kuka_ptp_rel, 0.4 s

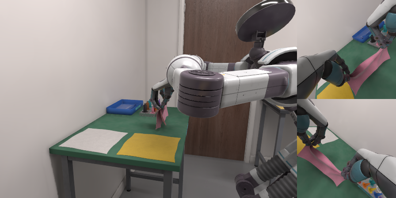R joints 117 56 -80 135 58 -82 68, 616 -126 150, 2 0 -100, 98 18 2, 0, tips 20 56 153, 35 59 154, 4 62 155. L joints 118 49 -81 133 -124 86 -106, 619 77 149, 2 0 -100, -99 17 -2, 0, tips 23 -53 152, 30 -72 153, 6 -67 153. Torso joints 371. Base. Camera 428 1098 413, 24 -95 -21, -97 -25 0

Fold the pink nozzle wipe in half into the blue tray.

R: PTP_REL {A1 2.59, A2 -0.75, A3 1.02, A4 -3.34, A5 2.90, A6 0.36, A7 -3.12}
R: GRIP(0.1)
L: PTP_REL {A1 2.00, A2 -1.14, A3 1.67, A4 -3.06, A5 2.35, A6 0.27, A7 -2.31}
SET_torso({t1 1.6})
